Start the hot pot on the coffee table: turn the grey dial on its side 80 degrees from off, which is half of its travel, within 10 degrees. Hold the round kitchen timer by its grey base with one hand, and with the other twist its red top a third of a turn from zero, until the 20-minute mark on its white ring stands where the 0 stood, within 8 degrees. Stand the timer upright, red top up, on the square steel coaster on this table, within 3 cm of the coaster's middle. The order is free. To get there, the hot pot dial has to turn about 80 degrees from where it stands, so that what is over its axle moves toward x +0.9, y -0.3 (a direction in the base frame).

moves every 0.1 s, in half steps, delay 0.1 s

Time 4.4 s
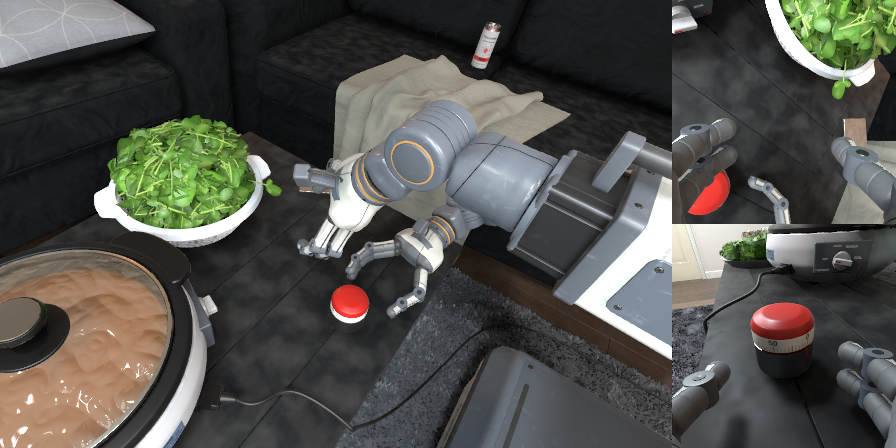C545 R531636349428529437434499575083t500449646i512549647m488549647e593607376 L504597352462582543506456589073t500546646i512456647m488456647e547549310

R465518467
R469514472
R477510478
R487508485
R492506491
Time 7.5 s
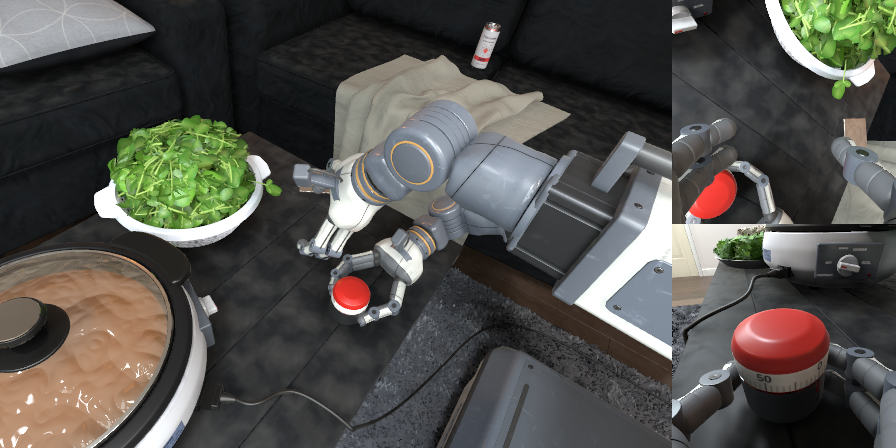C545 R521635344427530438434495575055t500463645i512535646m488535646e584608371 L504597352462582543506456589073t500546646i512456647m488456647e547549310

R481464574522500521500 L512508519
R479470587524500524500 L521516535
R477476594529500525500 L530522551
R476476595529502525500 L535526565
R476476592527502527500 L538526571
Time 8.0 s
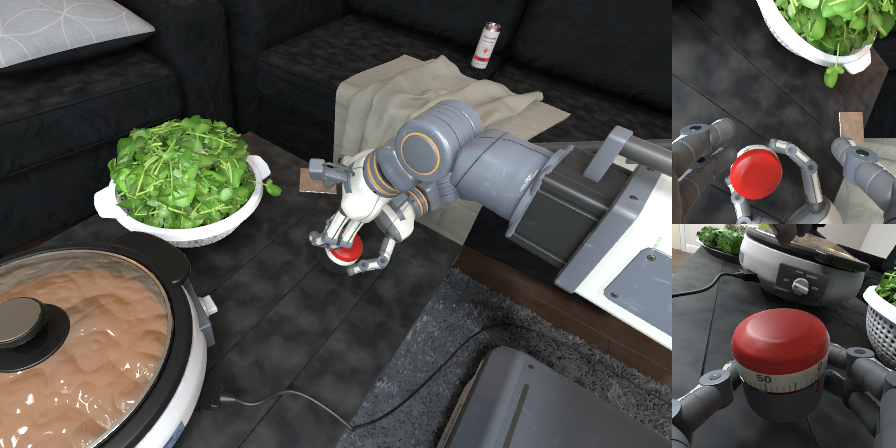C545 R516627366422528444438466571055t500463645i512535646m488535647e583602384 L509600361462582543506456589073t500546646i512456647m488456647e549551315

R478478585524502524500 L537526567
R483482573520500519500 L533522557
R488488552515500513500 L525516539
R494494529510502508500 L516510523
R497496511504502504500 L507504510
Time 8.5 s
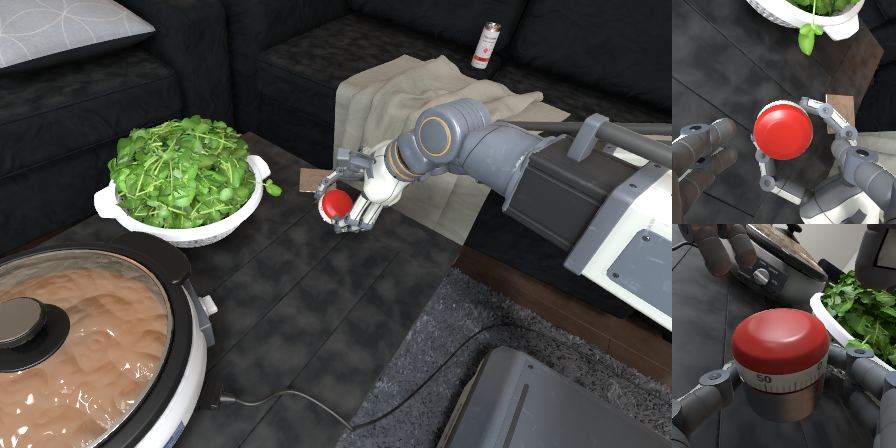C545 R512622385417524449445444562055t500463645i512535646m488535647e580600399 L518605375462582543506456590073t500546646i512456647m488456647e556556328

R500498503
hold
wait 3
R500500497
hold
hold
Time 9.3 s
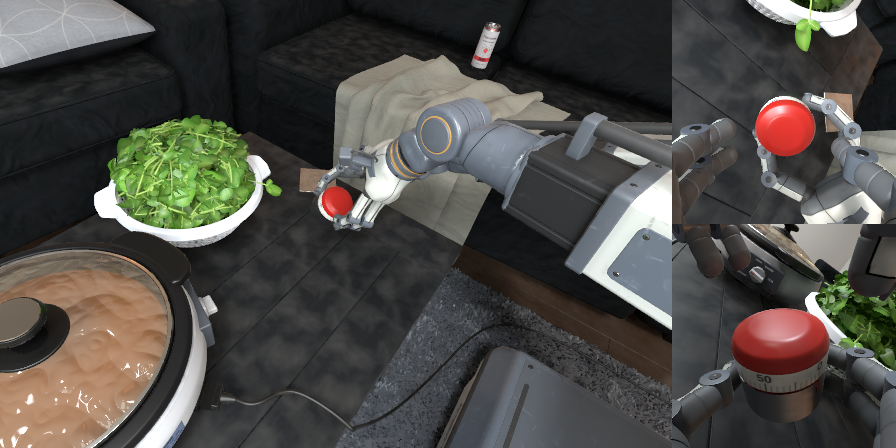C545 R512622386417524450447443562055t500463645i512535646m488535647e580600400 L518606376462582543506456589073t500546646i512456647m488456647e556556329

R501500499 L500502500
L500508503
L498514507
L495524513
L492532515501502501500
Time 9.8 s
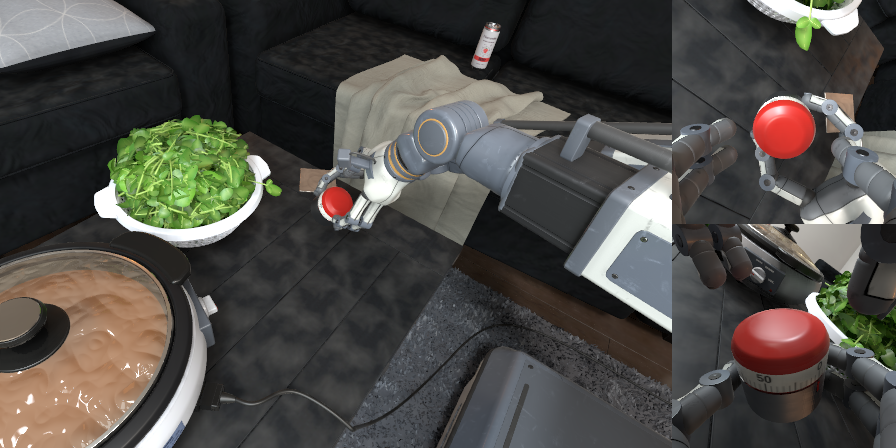C545 R512622385417524450447443562055t500463645i512535646m488535647e580600400 L517607377462582543506456589073t500546646i512456647m488456647e556557330

L491534517
L491530517
L494522511
L497512506
L499506501
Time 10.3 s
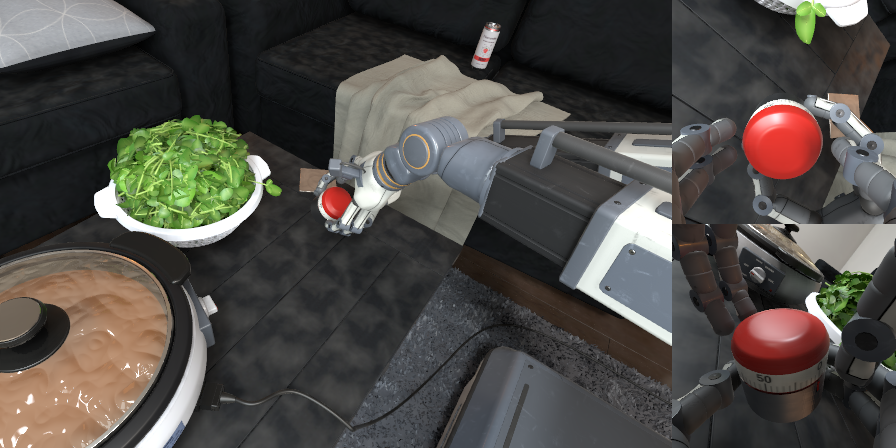C545 R512622385417524450447443562055t500463645i512535646m488535647e580600400 L515614381462582544507455589073t500546646i512456647m488456647e553563334

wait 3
Lt500495500i500505500m500505500
hold
Li500505500m500505500
Lt500495500i500505500m500505500
Lt500495500i500505500m500505500
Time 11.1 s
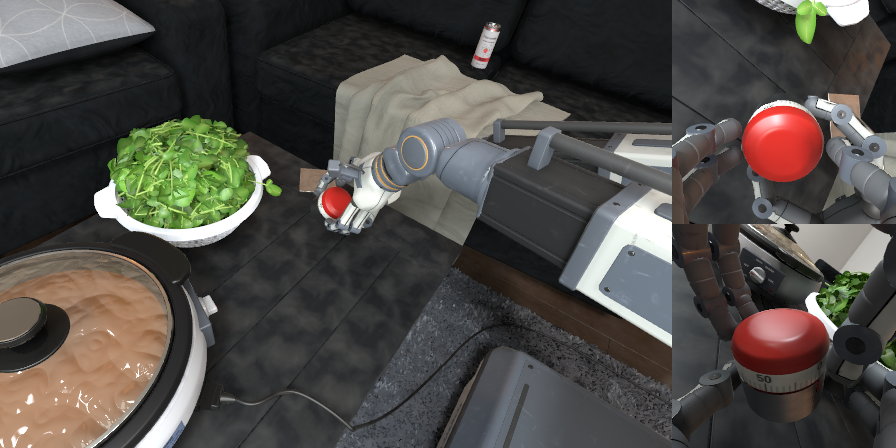C545 R512622385417524450447443562055t500463645i512535646m488535647e580600400 L515615381462582544507455589064t500541646i512460647m488460647e553564334

Lt500495500i500505500m500505500
Lt500495500i500505500m500505500
Lt500500499i500499500m500501500
Lt500492498i500506499m500506499
Lt500483496i500512498m500512498
Lt500476494i500518496m500517496
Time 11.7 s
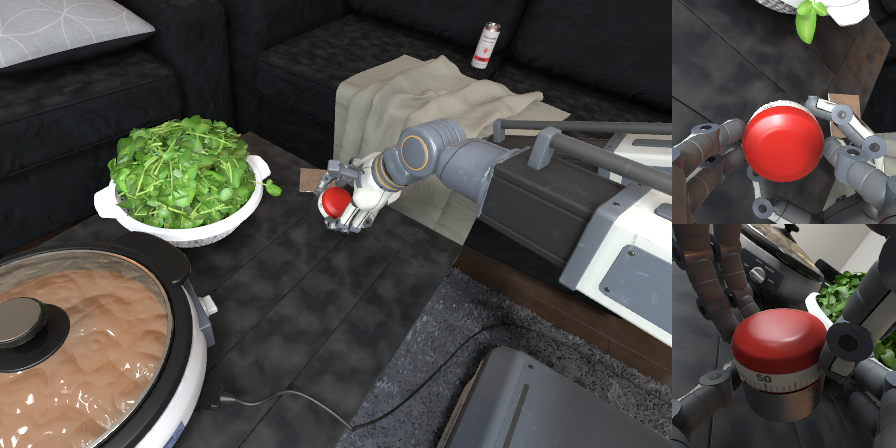C545 R512622385417524450447443562055t500463645i512535646m488535647e580600400 L515615381462582544507455589056t500537645i512464646m488464646e553564334

Lm500517497
L501500499496508504500t500477494i500519496m500518496
L501500499490524512500
L501500499479544525500
L501500499470566535500
L501500499463580542500
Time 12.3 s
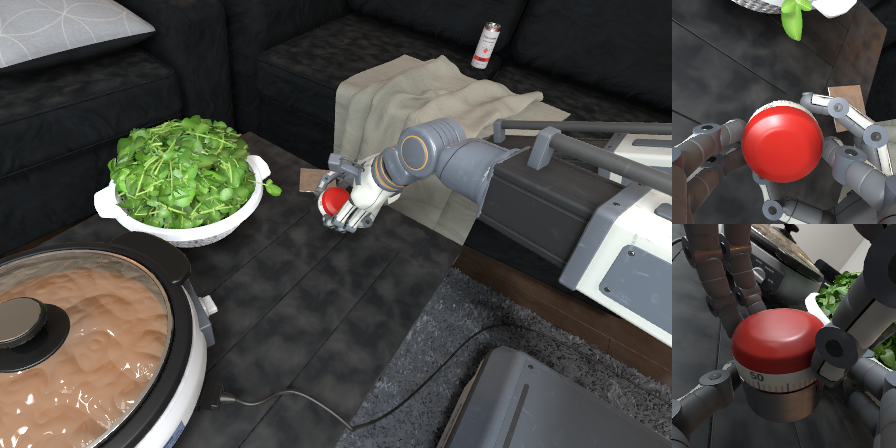C545 R512622385416524450447443563055t500463645i512535646m488535647e580600400 L515615381462581544525463590054t500536645i512465646m488465646e553564334

L500500500461584544500
L500500500460584545500
L501500499460584545500
L501500499460584545500
L500500500461584544500
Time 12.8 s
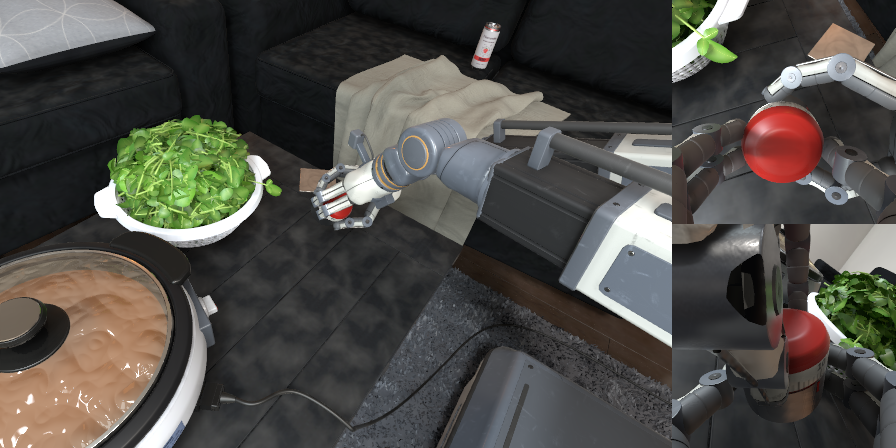C545 R512622385416524451447443563055t500463645i512535646m488535647e580600400 L515615381462581544585513551054t500536645i512465646m488465646e553564334

L500498500463582542500
L500498500464578541500
L501500499467568535500
L501500499476552527500
L500500500485532516500
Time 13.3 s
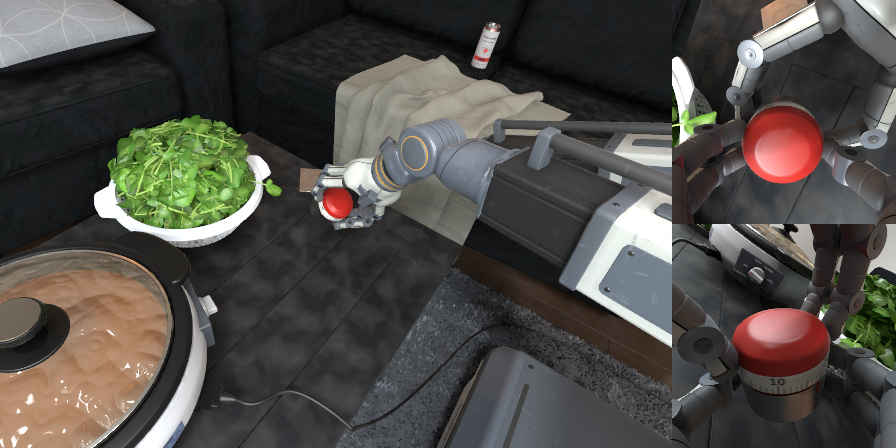C545 R512622385416524450447443563055t500463645i512535646m488535647e580600400 L515615381462582544583550478054t500536645i512465646m488465646e553564334

L500500500494514508500
hold
hold
Lt500483497i500514498m500513498
Lt500494499i500505499m500505499
Lt500501500i500499500m500499500
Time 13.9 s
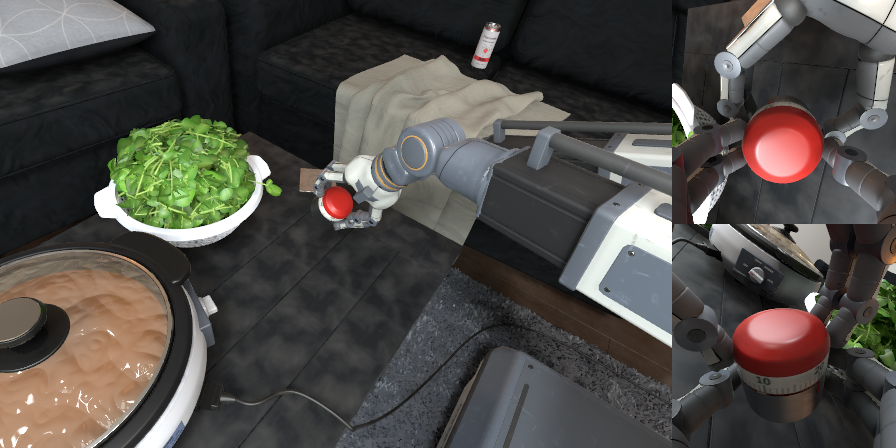C545 R512622385416524450447443563055t500463645i512535646m488535647e580600400 L515615381462582544575554463054t500536645i512465646m488465646e553564334

Lt500502500i500498500m500498500
Lt500503500i500496500m500496500
L501500499t500503500i500495500m500496500
Lt500507500i500493500m500493500
Lt500506500
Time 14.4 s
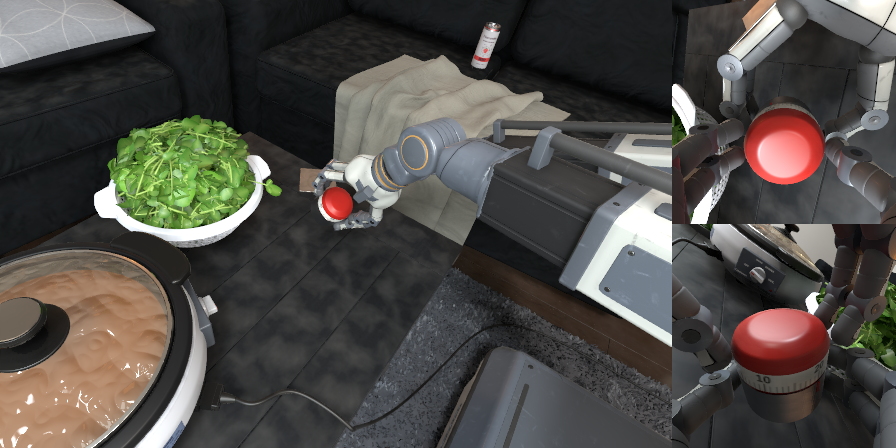C545 R512622385417524450447443562055t500463645i512535646m488535647e580600400 L515615381462581544575555463062t500541645i512461646m488462646e553564334

Lt500504500
Lt500501500
L501500499
L504494496
L509484492
R500502506499502499500 L512468484
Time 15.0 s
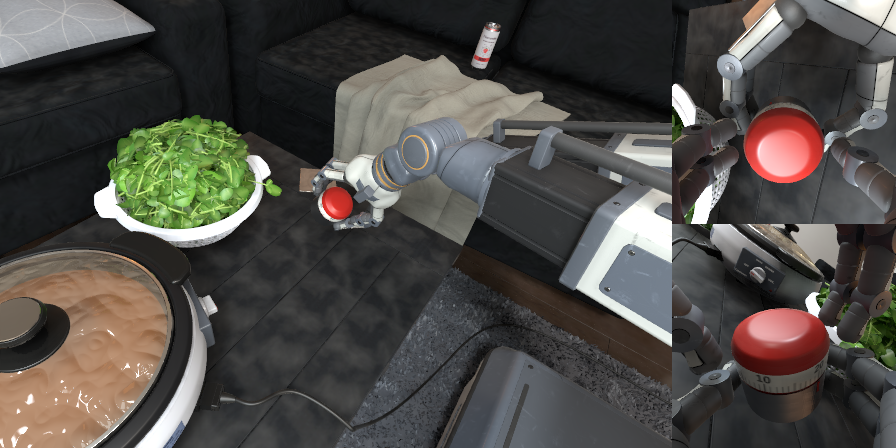C545 R512622385417524450447443562055t500463645i512535646m488535647e580600400 L515614381462581544575555463071t500545645i512456646m488457646e553563334

R498502513496506498500 L515450478
R497506524492514497500 L513432472
R497508535486522497500 L507420472
R496512547482528495500 L501414472
R495512554480530493500 L498412472
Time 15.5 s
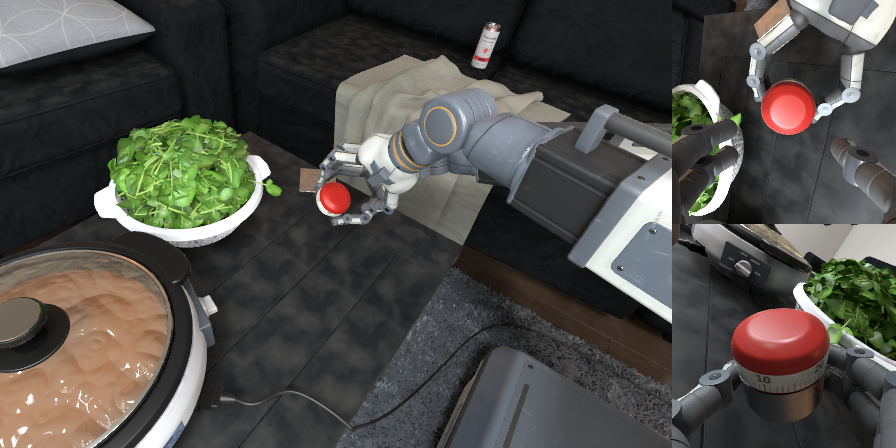C545 R511623390413523457452448570055t500463645i512535646m488535647e581602401 L518600375462581544575555463072t500545645i512456646m488457646e556552328

R493512555480532493500 L497410473
R495512554480532493500 L497412473
R495512554480532493500 L497420476
R493512555479532495500 L497432479
R492512553479534495500 L499452484
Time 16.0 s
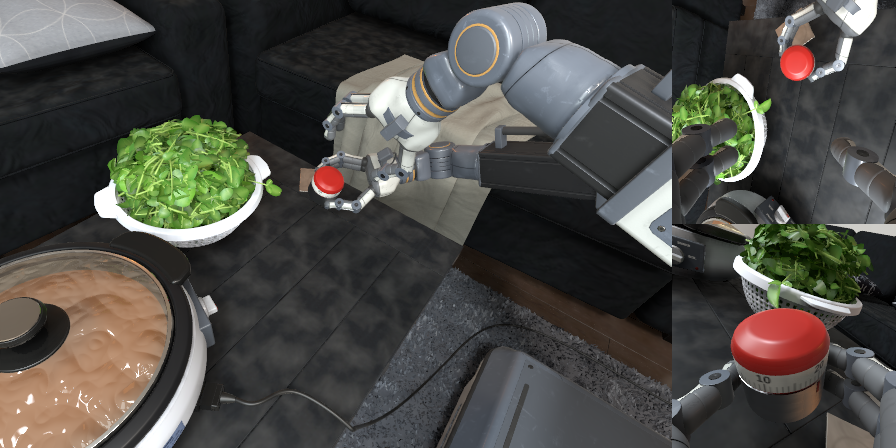C545 R509626405405522478472465589055t500463645i512535646m488535647e584605402 L517577368462581544575555463072t500545645i512456646m488457646e556534322

R493512552479534492500 L499472490
R493512552479532492500 L500488494
R492512553480532493500
R493516552480532493500
R494520546480532493500
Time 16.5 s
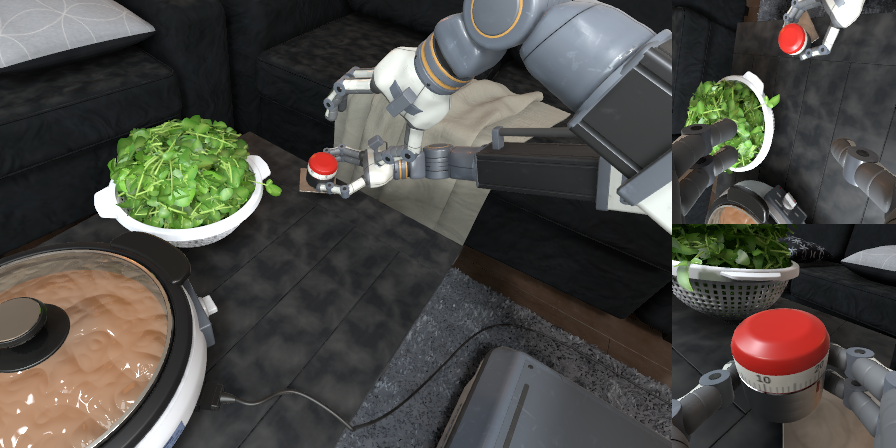C545 R507629420403525502498484599055t500463645i512535646m488535647e583606403 L517569366462582544575555463072t500545645i512456646m488457646e556528320

R494528541482530495500
R496534534485526495500
R497532524489518497500
R498528513493512498500
R500520503496506498500
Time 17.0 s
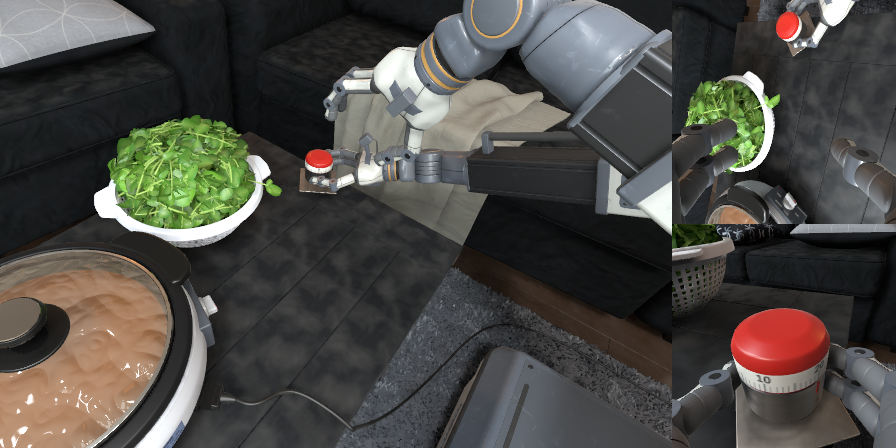C545 R506636431407531521522499598055t500463645i512535646m488535647e579609403 L517569366462581544575555463072t500545645i512456646m488457646e556528320

R500510500
R501508499
hold
R501508499500500500500
hold
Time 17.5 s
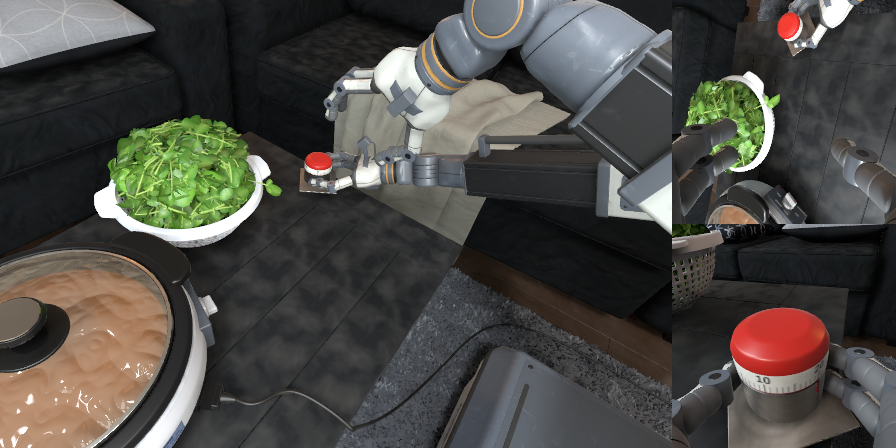C545 R506638432408532523524500597055t500463645i512535646m488535647e579610402 L517569366462581544575555463072t500545645i512456646m488457646e556528320

hold
Rt500519496i500485498m500484497
Rt500507499i500495499m500495499
Rt500499500i500501500m500501500
Rt500498500i500502500m500502500
Rt500497500i500503500m500503500
Rt500497500i500504500m500505500
Rt500490500i500510500m500513500
Rt500492500m500515500
Rt500495500m500517500
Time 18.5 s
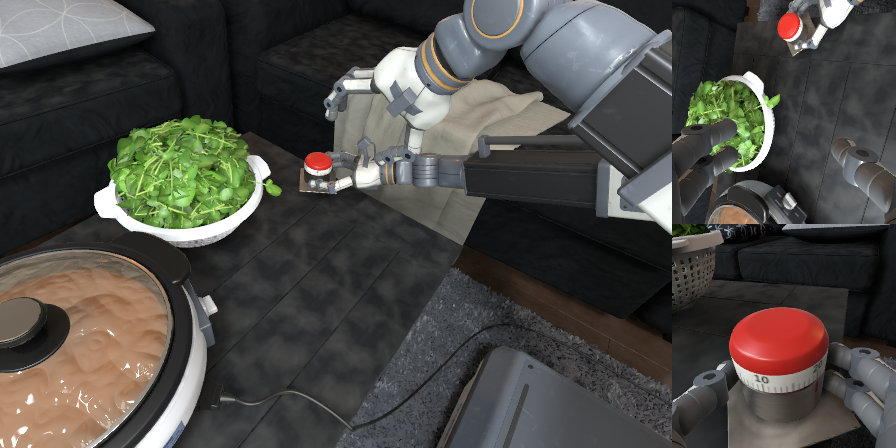C545 R506638432408531523524500597064t500457645i512540647m488537646e579611402 L517569366462581544575555463072t500545645i512456646m488457646e556528320

Rm500514500
Rm500504500
R506496497m500497500
R512490495m500494500
R522480494501498501500
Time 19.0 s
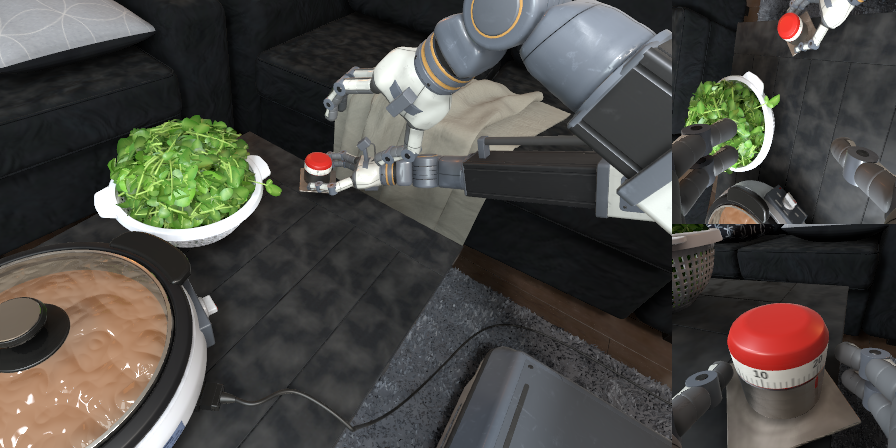C545 R506639432408532523524500597081t500452645i512547646m488552647e579611402 L517569366462581544575555463072t500545645i512456646m488457646e556528320

R529470490504496502500
R532458487510494502500
R532450484515490505500
R525448483517488506500
R519454485517488506500
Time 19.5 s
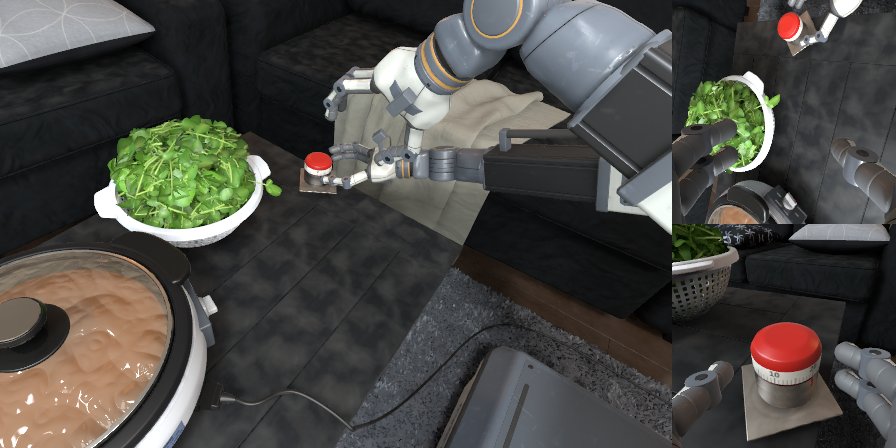C545 R513630429407529521520495598078t500452645i512547646m488548647e586604400 L517569366462581544575555463072t500545645i512456646m488457646e556528320

R512466489514490506500
R507478493
R502490496503496503500
hold
hold
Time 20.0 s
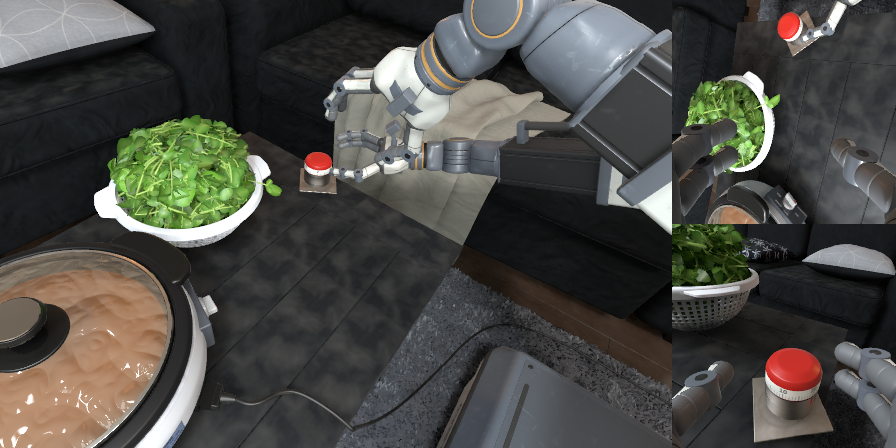C545 R516621426404523516513486598078t500452645i512547646m488548647e590599400 L517569366462581544575555463072t500545645i512456646m488457646e556528320

hold
R499500490504498502500t500502500i500496500m500496500
R495500480508496503500t500510500i500488500m500488500
R490500463514490503500t500510500i500488500m500488500
R487498447520486507500t500510500i500488500m500488500
